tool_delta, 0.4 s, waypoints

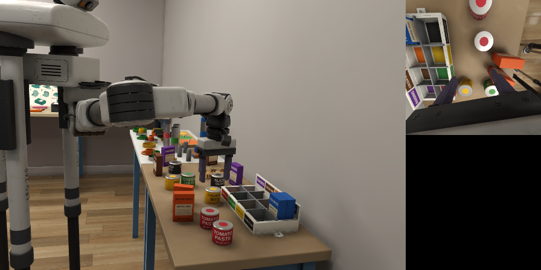R 56 324 984, 0 100 0, -89 0 -46, 74. Base. Camera 452, 1 20 98, 100 -6 0

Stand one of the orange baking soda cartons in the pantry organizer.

R453552500500500553500 B500500500
